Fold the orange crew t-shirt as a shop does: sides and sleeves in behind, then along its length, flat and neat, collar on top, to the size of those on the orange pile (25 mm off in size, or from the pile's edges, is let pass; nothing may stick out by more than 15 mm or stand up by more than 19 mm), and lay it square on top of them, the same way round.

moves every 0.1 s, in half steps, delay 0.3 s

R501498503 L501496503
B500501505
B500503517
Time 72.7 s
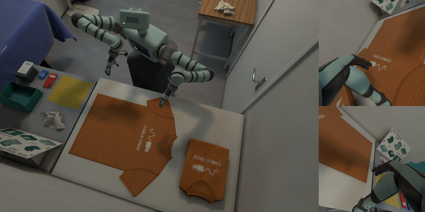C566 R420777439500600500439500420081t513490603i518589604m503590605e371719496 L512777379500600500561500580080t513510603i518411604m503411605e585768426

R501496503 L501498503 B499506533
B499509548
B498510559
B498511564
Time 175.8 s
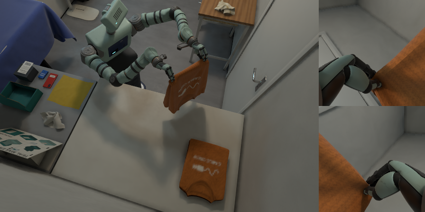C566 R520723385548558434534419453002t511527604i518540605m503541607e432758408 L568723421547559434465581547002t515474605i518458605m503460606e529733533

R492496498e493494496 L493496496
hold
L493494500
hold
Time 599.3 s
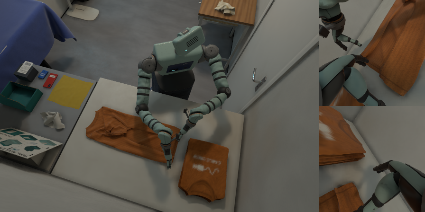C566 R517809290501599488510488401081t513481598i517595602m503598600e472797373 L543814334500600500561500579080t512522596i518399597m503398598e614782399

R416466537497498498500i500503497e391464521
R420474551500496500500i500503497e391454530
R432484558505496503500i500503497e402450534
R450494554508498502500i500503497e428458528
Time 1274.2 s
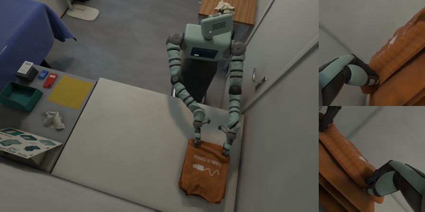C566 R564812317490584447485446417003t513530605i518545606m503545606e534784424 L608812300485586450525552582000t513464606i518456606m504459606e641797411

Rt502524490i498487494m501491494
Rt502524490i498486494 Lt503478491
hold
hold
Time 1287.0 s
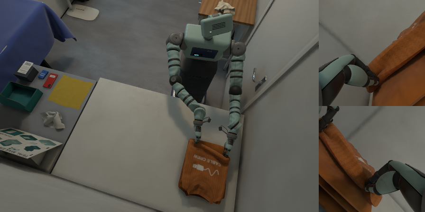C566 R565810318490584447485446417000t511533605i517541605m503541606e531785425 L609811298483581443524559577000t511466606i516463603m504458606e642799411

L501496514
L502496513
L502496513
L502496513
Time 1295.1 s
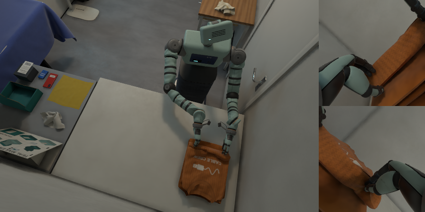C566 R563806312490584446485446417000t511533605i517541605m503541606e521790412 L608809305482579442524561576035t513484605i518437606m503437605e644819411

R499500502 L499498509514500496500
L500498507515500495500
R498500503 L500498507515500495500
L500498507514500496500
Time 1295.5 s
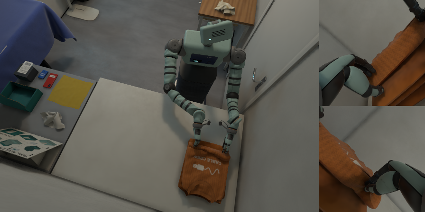C566 R563807312490584446485446417000t511533605i517541605m503541606e521790412 L609809307484584448525554580035t513484605i518437606m503437605e643818410

R500500504 L499498502514500496500
R500500504 L498498499511500497500
R499500502 L498498496508500498500
R499500502 L498500496508500498500
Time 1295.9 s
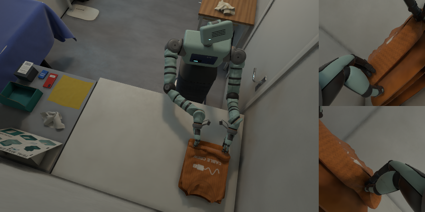C566 R563807312490584446485446417000t511533605i517541605m503541606e521790412 L609810308487590458527544586035t513484605i518437606m503437605e642815408

L496500495506500497500
L497496494505500496500
R498498503 L498496492505500499500
R498500503 L495496493504500500500
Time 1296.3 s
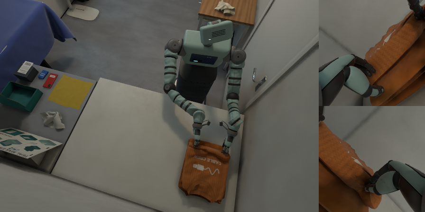C566 R563808312490584446485446417000t511533605i517541605m503541606e521791412 L609811307489593466528536589035t513484605i518437606m503437605e641812405

L495496493504498498500
L495496493504500498500
R501498503 L495498493505500499500
L498498492505500499500
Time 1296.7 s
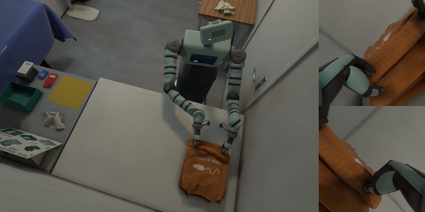C566 R563809312490584446485446417000t511533605i517541605m503541606e521791412 L608811305490595469528532590035t513484605i518437606m503437605e640809403

R498498503 L496496491505500499500
R498498503 L496496491505500499500
L496496491505500499500
R499498502 L495498488506500497500
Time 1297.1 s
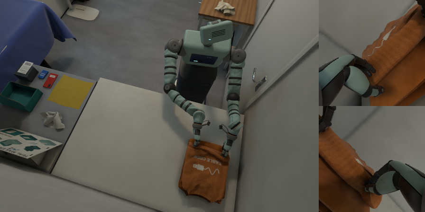C566 R563809312490584446485446417000t511533605i517541605m503541606e521791412 L608812302492596473528528592035t513484605i518437606m503437605e638805400

L495498488506500497500
R499498502 L494498490505500499500m500500501
L496498491505500499500
R501498503 L497498494
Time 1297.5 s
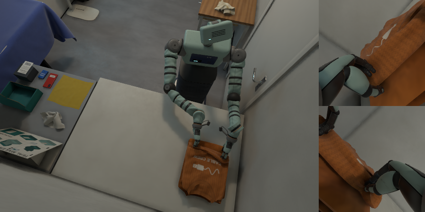C566 R563809312490584446485446417000t511533605i517541605m503541606e521791412 L607812299493597478529523593034t513484605i518437606m503437605e637800397

L497498494504500498500i500499500
R498500503 L497500494505500499500
L495500493i500498500
L497500494503500499500i500497500
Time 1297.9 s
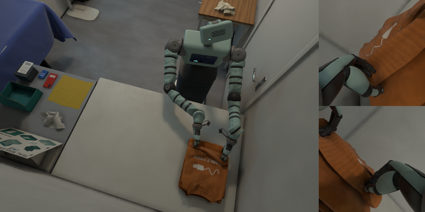C566 R563809312490584446485445417000t511533605i517541605m503541606e521791412 L606812297494598481529519594034t513484605i518438605m503438605e636795395

L498498496m500498500
Li500496500
Li500496500
Li500496500m500498500
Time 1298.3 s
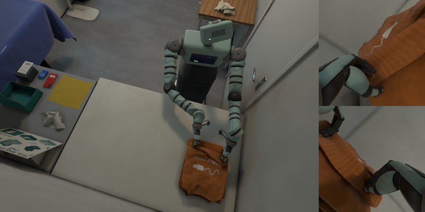C566 R563810313490584446485445417000t511533605i517541605m503541606e521791412 L605812295495599484529517594033t513484605i518439605m503438605e634790393

Li500496501
Li500496501m500498501
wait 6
Lm500499500
hold
hold
hold
L500500500495498501500t500494500i500504500m500505500
L499502497489498503500
L498504496489500503500i500505500m500505500
L498502499492500502500i500501500m500501500
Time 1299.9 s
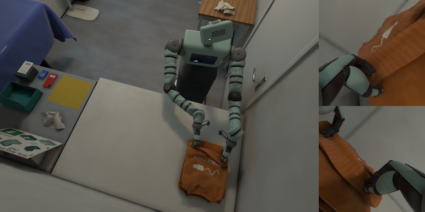C566 R563810313490584446485445417000t511533605i517541605m503541606e521791412 L605812295495599484529517594035t513484605i518437605m503436605e634789393

L500502500495500501500t500492498i500504499m500502499
L499500502t501485496i500508498m500505499
Lt501482494i500510497m500505498
Lt501488496i500507498m500504499
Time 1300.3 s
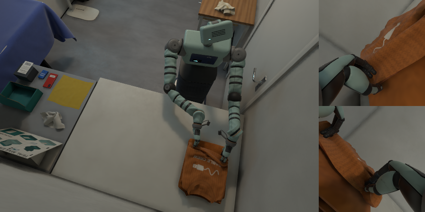C566 R563809313490584446485445417000t511533605i517541605m503541606e521791412 L605812294493597477528524593023t513479605i518443605m503442605e635793394

Lt500496499i500503500m500502500
Lt500502501i500500501m500500501
Lt500501501i500501501m500500501
L499498502495500501500t501492497i499506498m500503499
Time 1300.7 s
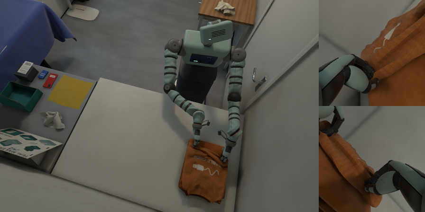C566 R563810312490584446485446417000t511533605i517541605m503541606e521791412 L605813293493597476528525593004t513465601i518450603m504447603e635793394

L498498499489500503500t502485494i499511496m500506498
L498500499489500503500t502484493i499511496m500506498
L498500499489500503500
L498500499489500503500i500511496m500504499
L498500499492500502500t502485493
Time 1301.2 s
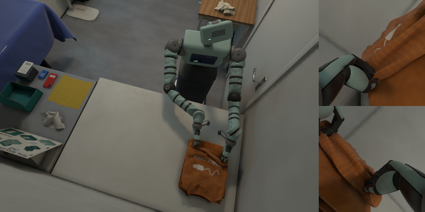C566 R563810313490584446485446417000t511533605i517541605m503541606e521791412 L605812293492596472528529591002t513465601i517451603m504450603e636795395

L498498499496500502500t502484493i500512495m500504499
hold
Lm500505499
hold
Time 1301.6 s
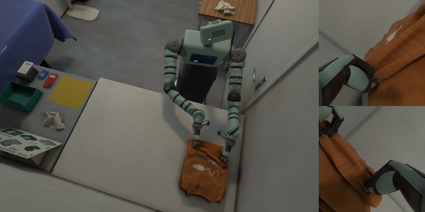C566 R563810313490584446485446417000t511533605i517541605m503541606e521791412 L604813292490593465527536589001t513465602i517452604m503452603e637798396

Li499513495
Lt502483493
Li500513495
Lm501505498
Lt503482492i500514495
Lm501506497
hold
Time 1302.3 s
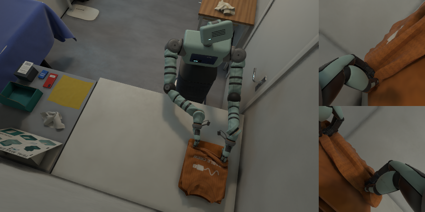C566 R563810313490584446485445417000t511533605i517541605m503541606e521791412 L604813292489593465527537589000t513465602i516452604m503453604e637798396

Lt502481491i500515494
hold
L500496504
R499498502 L500494507
L499494506498500499500m500506498
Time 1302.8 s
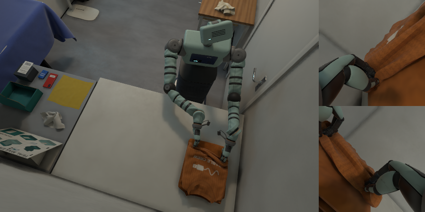C566 R563810313490584446485446417000t511533605i517541605m503541606e521791412 L604813292489593465527537589000t514465603i518452605m504453604e637798396

R500498504503500499500 L499492506
L501494510m500507497
R500498504500500500500 L502496513
R499498506 L502494513
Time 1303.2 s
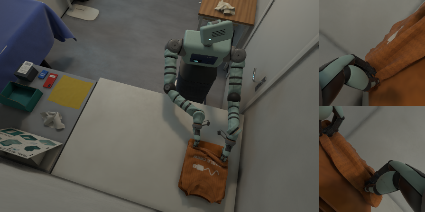C566 R563810312490584447485446417000t511533605i517541605m503541606e521791412 L604812292489593464527537589000t514465603i519453605m504453604e637799396

R499498506 L502494513
R500498504 L502496513
R501498505 L502496513
R500498507 L502496513
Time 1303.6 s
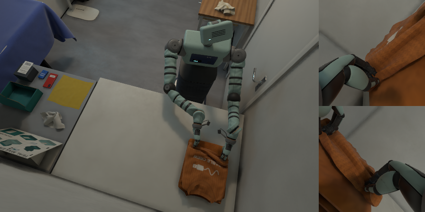C566 R563810313490584447485446417000t511533605i517541605m503541606e521792412 L605811294489593464527538589000t514465603i519453605m504453605e638801398

L502494513
R500498507 L504496514
R501500510 L504496514
R501500510 L502496513
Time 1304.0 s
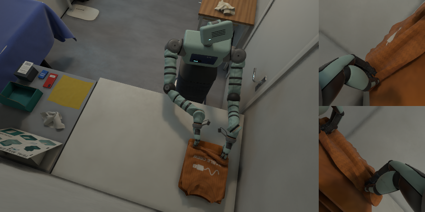C566 R563810314490584447485446417000t511533605i517541605m503541606e521792413 L606811296489593464527538589000t514465603i519453605m504453605e638803399

R501498510 L502496513
R501498510e497496498 L502498513
R501498510 L502496513
R501498510 L503496511
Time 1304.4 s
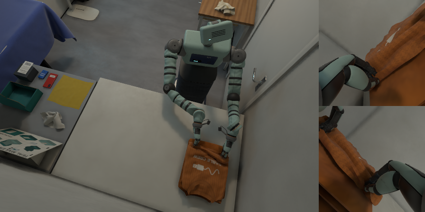C566 R563811315490584447485446417000t511533605i517541605m503541606e521793413 L606811299489593464527537589000t514465603i519453605m504453605e639805400

R501498510 L505496512
R501496510 L504496514
R500496512 L502496513
R500498512 L502496513
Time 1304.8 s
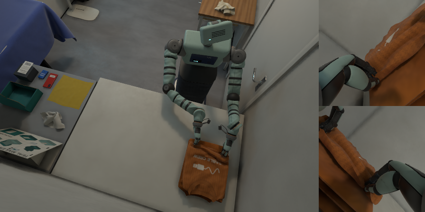C566 R564811316491584447485446417000t511533605i517541605m503541606e519793413 L607811300489593464527537589000t514465603i519453605m504453605e639807401

R501498510 L502496513
R503498511 L502496513
R502496513 L504496514
R502496513 L504496514
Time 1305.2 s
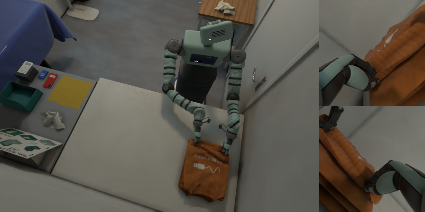C566 R564811318491584447485446417000t511533605i517541605m503541606e519795414 L608811303489593464527538589000t514465603i519453605m504453605e640809403

R501498510 L503496511
L500496507
R500496504
hold
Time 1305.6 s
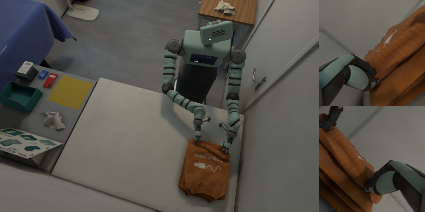C566 R565811320491584447485446417000t511533605i517541605m503541606e518796414 L608811305489593464527538589000t514465603i519453605m504453605e641811404

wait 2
R501498505 L500496507497502501500
R501498510 L503498511
R503498511 L505498512496500502500
R501498510 L503496511495500501500
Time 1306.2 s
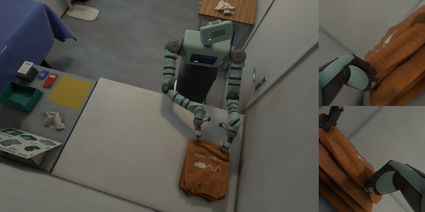C566 R565811321490584447485446417000t511533605i517541605m503541606e518796415 L608811305489593464527537589000t514465603i519453605m504453605e641811404

R501498510 L501496510495500501500
R501498510 L501498510494500503500
R501498510 L503498511492500502500
L503500511493500500500
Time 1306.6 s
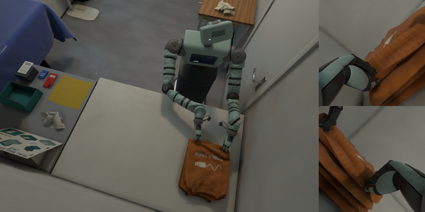C566 R566812322491584447485446417000t511533605i517541605m503541606e518797415 L609811307488591461527541587000t514465603i519453605m504453605e642814406

R501496505
R500496504 L500496504
hold
L498496503499500502500
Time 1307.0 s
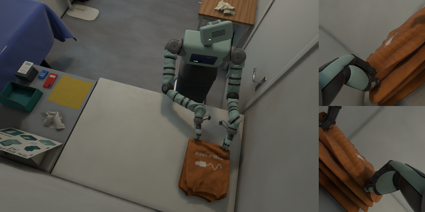C566 R566812323490584447485446417000t511533605i517541605m503541606e518798416 L610812309487589457527545585000t514465603i519453605m504453605e643817409

hold
L501496503
hold
hold
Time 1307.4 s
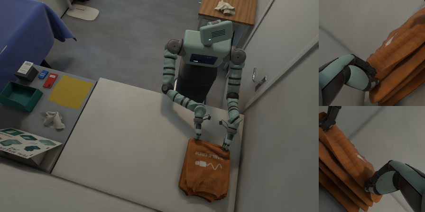C566 R566812324491584447485446417000t511533605i517541605m503541606e518798416 L610812309486589456526546585000t514465603i519453605m504453605e643817409

hold
L499498502
hold
L501496503
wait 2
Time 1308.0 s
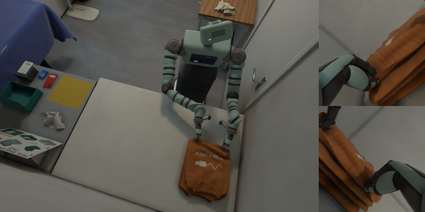C566 R566812324490584447485446417000t511533605i517541605m503541606e518798416 L610812309486589456526546585000t514465603i519453605m504453605e643817409

R498498503498500499500t503520492i500489495m501495497 L499496506t501483493i497512495m500505498
Rt502507497i501501499m500504499 L499496509t500496498i498502498m499498499
R501496503t502491499i502514501m500513499 L500494507t499510501i499492500m499490500
R501494503t502485499i502518500m500518500 L501492505t499516501i500488500m499488500
R499492502t502483500i501517499m501516500 Lt499518502i500488501m500489501
Rt500490500i500509499m501509500 L498494503t500510501i500493501m500495501
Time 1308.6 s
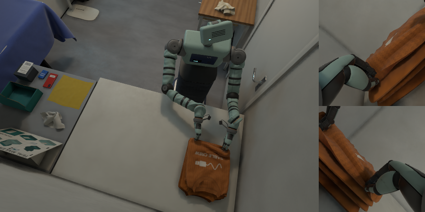C566 R566812324491584447485446417000t511533605i515542605m503541606e518799416 L610812309486589456526546585000t514465603i518452605m504453605e643818410

R498494503t500497500i500503500m500503500 Li500498500
R498492503502500501500 L499492502
R501488503 L501488503t500499500
R501486503503500499500 L500486504t500499500
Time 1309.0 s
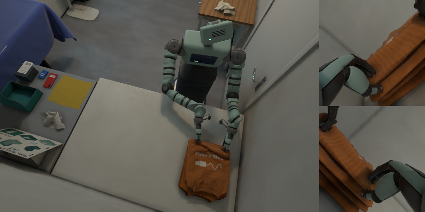C566 R566811324491584447485446417028t513519604i518560605m504560605e518798416 L610811310486589456526546585028t512481605i518440605m503440605e643818410

R500484504504500498500 L499484506501500498500
R500480507505500499500 L500480507
R500472507507500500500 L500474507505500499500
R500468507510500499500 L500468507508500498500
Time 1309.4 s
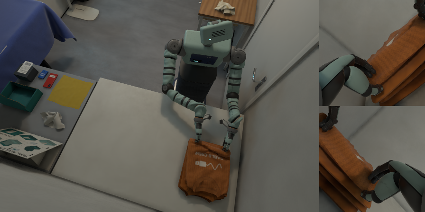C566 R566810324490585448485447417028t513519604i518560605m503560605e518798415 L610810310486589456526546585028t513481605i518440605m503440606e643817409

R499468506514500499500e507474488 L500466507509500496500
R499470506515500497500 L501468505511500497500
R497470505515502497500 L500468504512500495500
R497468505515500497500 L500468504512498495500
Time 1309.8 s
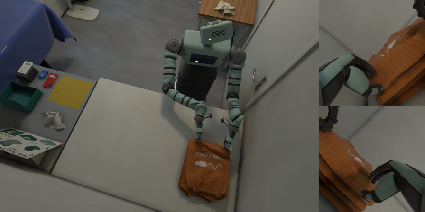C566 R566805325492588453485452413028t513519604i518560605m503560605e519796414 L610805311487590459527543586028t513481605i518440605m503440606e642815407

R497466505518500497500 L501466505515500495500
R497462505518500497500 L500462507517500494500
R494462506521500496500 L500460504517500494500
R494464506521500496500 L500462504516500496500
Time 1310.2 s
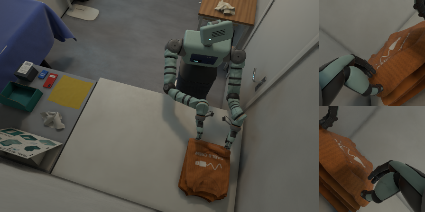C566 R566799326493593464484464408028t513519604i518560605m503560605e521791412 L611799312490594467528534590028t513481605i518440605m503440606e640809403

R496466507518502497500 L500466504516500496500
R496470507515502497500 L500472504515500495500
R495474504514502499500 L500472504515500495500
R497476505513502498500 L500474504514500496500
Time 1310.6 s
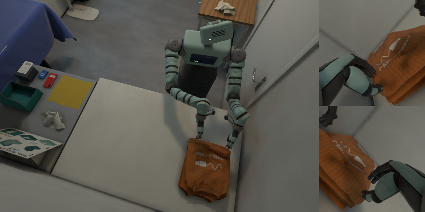C566 R565792327497598479483479404028t513519604i518560605m503560605e525784409 L611792313494598480529521593028t513481605i518440605m503440606e636800397

R499482506508502498500 L500482504508500498500
R497492505
R498496503
hold
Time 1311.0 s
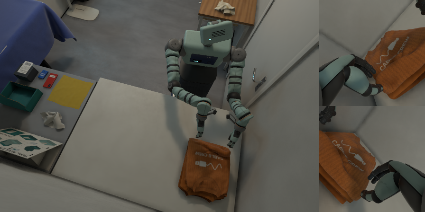C566 R565787328498600490481490402028t513519604i518560605m503560605e528778408 L611787313497600491530509595028t513481605i518440605m503440606e633791394

R498498503497500501500t500496500i500503500m500503500
R500508504492500502500
R501518505485500503500
R500524504482500503500
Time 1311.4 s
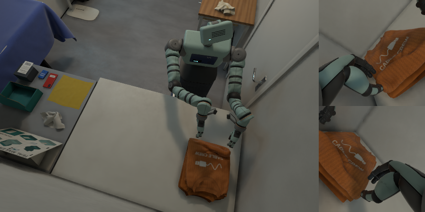C566 R565786328498600492480492402028t513519604i518560605m503560605e529777408 L612786314498600493530508595028t513481605i518440605m503440606e633790393

R500524504482500503500
R501524505482500503500e479526509
R501522505482500503500
R500520504482500503500
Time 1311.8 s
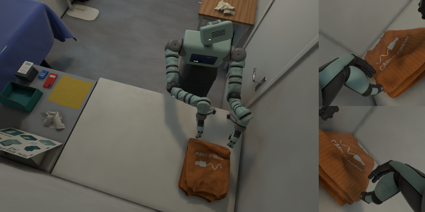C566 R565790328496598482481482404035t513516604i518563605m503563605e526783409 L612786314498600493530508595028t513481605i518440605m503440606e633791393

R499518502485500503500
R500516500485498503500
R501518503485498503500
R501516503485498503500
